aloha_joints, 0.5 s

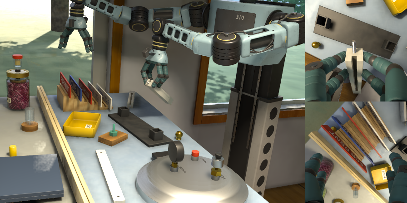R joints 69 51 -37 56 57 -110 -132, 541 -500 266, 0 0 -100, -57 82 0, 112, tips 19 -66 131, 19 66 131, -19 66 131, -19 -66 131. L joints 73 -11 -83 81 -117 99 11, 389 -141 182, 16 3 -99, 22 -98 0, 20, tips 18 16 130, 19 -21 131, -19 -19 131, -19 17 131. Torso joints 735. Base. Camera 1293 965 556, -61 -74 -30, -78 61 8
[1.281, -0.189, -1.451, 1.422, -2.047, 1.725, 0.199, 0.18, 0.018, 0.016, 0.130, 0.019, -0.021, 0.131, -0.019, -0.019, 0.131, -0.019, 0.017, 0.131, 1.203, 0.887, -0.648, 0.973, 0.995, -1.922, -2.306, 1.00, 0.019, -0.066, 0.131, 0.019, 0.066, 0.131, -0.019, 0.066, 0.131, -0.019, -0.066, 0.131, 0.735, 0.000, 0.000, 0.000]

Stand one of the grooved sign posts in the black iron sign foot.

[1.377, -0.123, -1.510, 1.588, -2.126, 1.632, -0.059, 0.05, 0.018, -0.012, 0.115, 0.019, 0.022, 0.103, -0.019, 0.025, 0.100, -0.019, -0.025, 0.102, 1.203, 0.887, -0.648, 0.973, 0.994, -1.922, -2.305, 1.00, 0.019, -0.066, 0.131, 0.019, 0.066, 0.131, -0.019, 0.066, 0.131, -0.019, -0.066, 0.131, 0.735, 0.000, 0.000, 0.000]
